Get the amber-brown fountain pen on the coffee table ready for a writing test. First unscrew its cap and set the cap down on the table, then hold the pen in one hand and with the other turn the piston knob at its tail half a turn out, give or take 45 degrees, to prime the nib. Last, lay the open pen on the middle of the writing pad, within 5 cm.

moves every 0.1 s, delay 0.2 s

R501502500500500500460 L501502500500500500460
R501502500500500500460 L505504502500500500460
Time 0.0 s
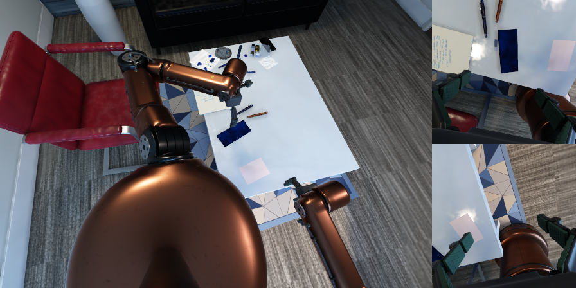C568 R585702263500600500524500403138e596646175 L517692366500600501524501403138e432632375

R501502501500500500460 L509507505500500500460
R501501501500500500460 L518513511500500500460
R501502501500500500460 L527521517500500500460
R501501500500500500460 L536528523500500500460
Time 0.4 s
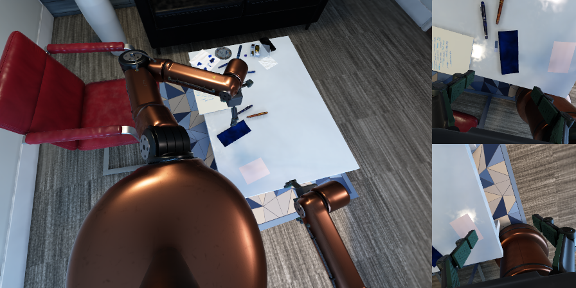C568 R585702263500600500524500403114e596646175 L520694367499600501524501403118e434632376

R501502500500500501460 L542533527499500500460
R501502500500500501460 L546535529499500499460
R501502501500500500460 L547536529500500499460e532518505
R501502501500500500460 L547537529500499499460
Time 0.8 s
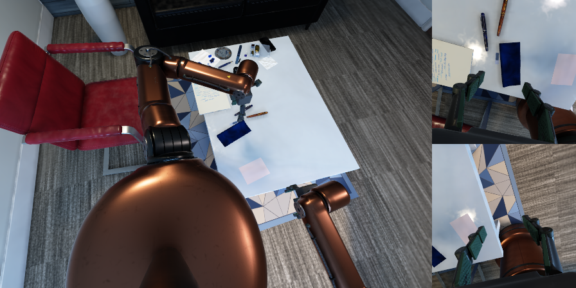C568 R585702263500600500524500403078e596646174 L534705377498600500524500403081e449633382

R501501501500500500465 L546538529500499499462
L545540529
L544541529
L539543526
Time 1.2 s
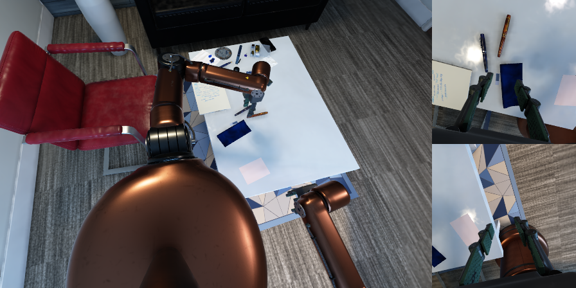C568 R585702263500600500524500403042e596646175 L551718388498600500525500403045e466644382

L533543522
L523538516
L514528509
R500502500 L506518504
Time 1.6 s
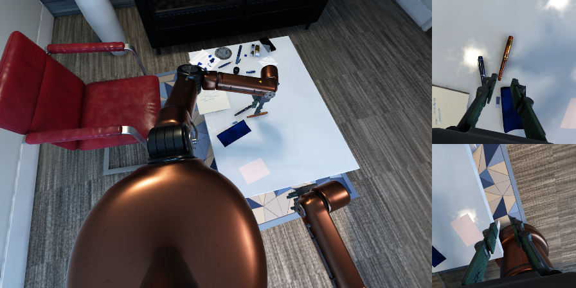C568 R585702263500600500524500403034e596646175 L563732396499600499525500403034e480654378

hold
L501505501
hold
hold
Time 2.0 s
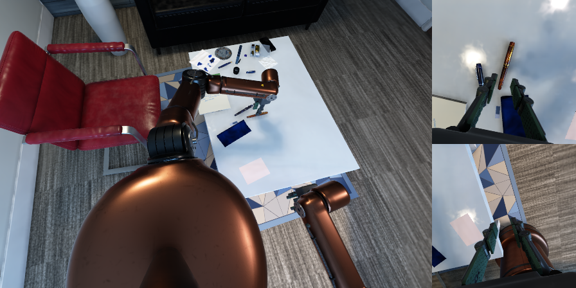C568 R585703263500600500524500403034e596646175 L565736397499600500525500403034e482656377

hold
hold
R501502501
R502503501 L502504501
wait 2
R501502501
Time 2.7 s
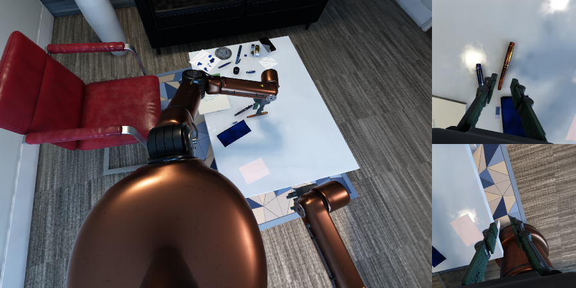C568 R585703263500600500524500403034e596647175 L565737397500600500525500403034e482657377

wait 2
L501508501500500500495
L501515501
L501524501
L501527502500500499500
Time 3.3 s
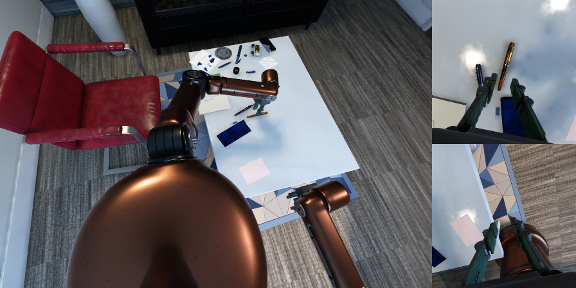C568 R585703263500600500524500403034e596647175 L565738398500600500525500403032e483658376

L501525502
L501521502
L502515502
L501510501
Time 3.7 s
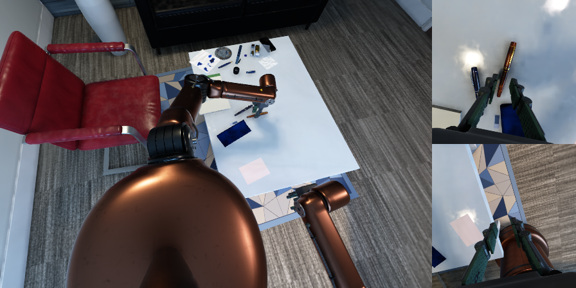C568 R585703263500600500524500403034e596647175 L565747398500600500525500403029e484662374

L501506501
hold
hold
hold
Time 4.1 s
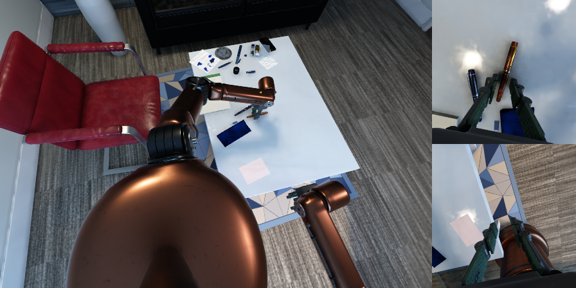C568 R585703263500600500524500403034e596647175 L565750398500600500525500403029e484663373

L501502501500500500471
hold
hold
hold
hold
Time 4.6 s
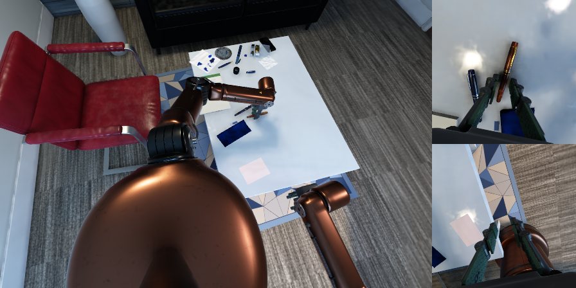C568 R585703263500600500524500403034e596647175 L565750398501600500525500403021e484663373

hold
hold
hold
L501500501
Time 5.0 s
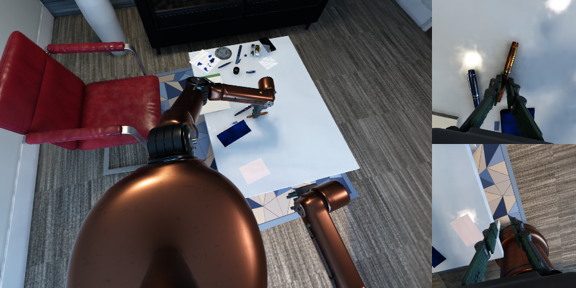C568 R585703263500600500524500403034e596647175 L565750398501600500525500403013e484663373

R500502503 L501493501
R499501506501501501500 L501484501499500500500
R497501511502503501500 L499470500497504499500
R496501516504505501500 L496461498495509498500
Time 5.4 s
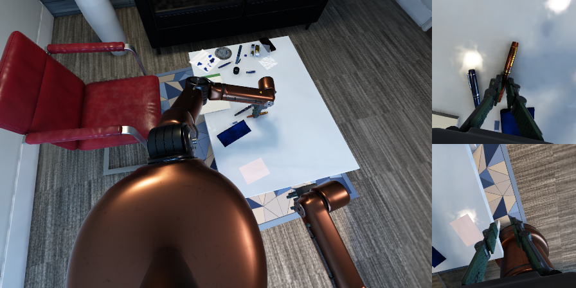C568 R585703264500600500524500403034e596647175 L565748398501600500525500403013e484661374

R493500522505507501500 L494463498494515497500
R492500528506509502500 L493472497492518496500
R490500535508511503500 L493482497491520496500
R488500542509512504500 L493486497491520495500
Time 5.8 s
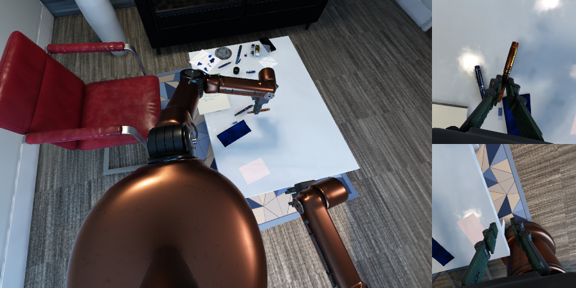C568 R583702270499600505517505402034e595649179 L563734397504600494512494401013e478653379

R485498548510514504500 L493489497492520494500
R484498552511516505500 L492491497492519493500
R483498555512517506500e488514528 L492493497493519493500
R483498557512517507500 L493494497493519492500
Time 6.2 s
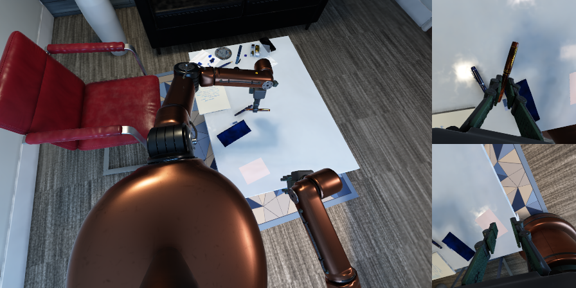C568 R578702286496598517499517401034e591654189 L560728396508598482485484402013e473649381

R482498558513516508500 L493495497493519491500
R482498559513516508500 L492495498493519491500
R482498558512517509500 L492495498493518491500
R482497558512517510500e478514530 L492494498494518490500
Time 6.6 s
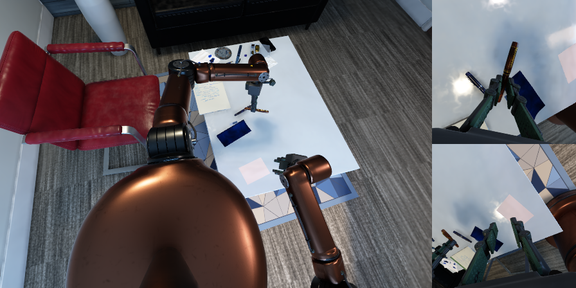C568 R571700307492594533476530408034e585660200 L557725394513595471459478411013e469647381

R482498558512516511500 L492495497494518489500
R483497558512515511500 L492495497494518489500
R483498557512515511500 L493495497494518489500
R483498555511514511500e472511528 L493495497494518488500
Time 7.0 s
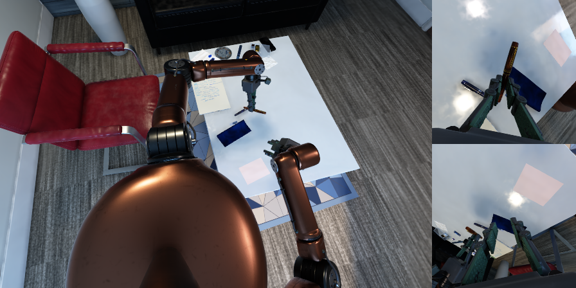C568 R563699329488587548453537420034e576665213 L553723393517590460437479425013e466647381

R484498551510513511500e473509526 L493494497495517487500
R487498546509512511500e475507524 L492494497495516486500
R489499540508510510500e476506520 L492495497495516486500
R491500534507508508500e479505517 L492495497495516486500
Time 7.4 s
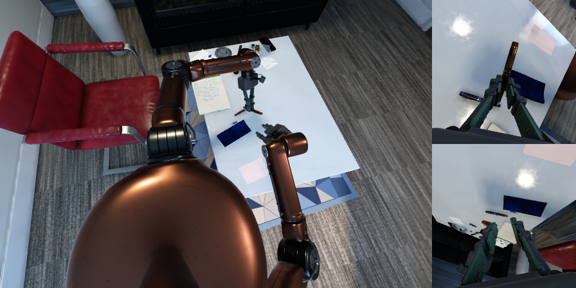C568 R557697349485578561434538435034e566668223 L550720392521584450419486443013e464649380

R492500528506506506500e483504513 L493495497496516486500
R494500522505505505500 L493495497496514486500
R497500515503503503500 L495496498497511489500
R498501509502502502500 L496498499498508492500
